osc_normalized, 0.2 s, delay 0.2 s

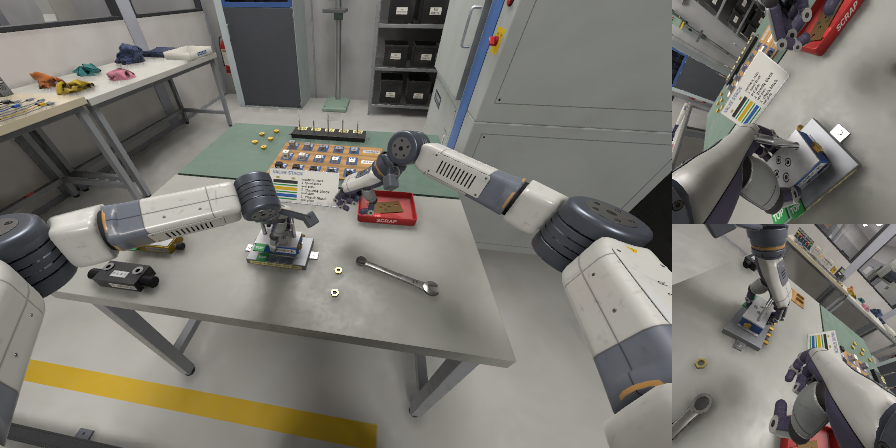R 645 -76 93, 0 0 -100, 35 94 0, 16, tips 17 26 106, 17 69 107, 6 44 74, -10 40 66, -21 39 60. L 592 126 54, -4 23 -97, -96 27 11, 50, tips 16 -16 124, 21 -82 125, 4 -81 125, -12 -79 121, -27 -75 109. Base. Head -2 43. Camera 134 -3 531, 73 -3 -68, -4 -100 0

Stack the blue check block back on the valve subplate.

[0.000, 0.000, 0.000, 0.000, 0.000, 0.000, 0.67, 0.000, 0.000, 0.000, 0.000, 0.000, 0.000, 0.000, 0.000, 0.000, 0.000, 0.000, 0.000, 0.000, 0.000, 0.000, -0.003, 0.000, -0.012, 0.000, 0.000, 0.000, -0.07, 0.000, 0.124, 0.022, 0.002, -0.085, 0.007, 0.000, -0.051, 0.007, 0.000, -0.026, 0.001, -0.001, -0.017, 0.000, 0.000, 0.000, 0.000, 0.000, 0.000]
